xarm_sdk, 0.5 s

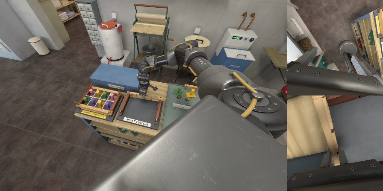R 523 -351 926, 0 0 -100, -62 78 0, 20. L 415 481 1358, 0 0 -100, 0 -100 0, 110. Base. Head -36 53. Camera 111 -44 1607, 49 -36 -80, -59 -81 0
right.set_servo_cartesian([523.2, -351.4, 925.7, -179.9, 0.1, -141.3])
right.set_gripper_position(157)
left.set_servo_cartesian([414.9, 480.7, 1358.4, -180.0, 0.1, 0.0])
left.set_gripper_position(850)
base.move(0.0, 0.0, 0.0)
head.move(-36.1, 52.8)

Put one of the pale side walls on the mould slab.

right.set_servo_cartesian([522.8, -352.2, 924.6, -179.8, -0.4, -141.3])
right.set_gripper_position(273)
left.set_servo_cartesian([414.3, 480.9, 1358.6, -180.0, 0.0, 0.0])
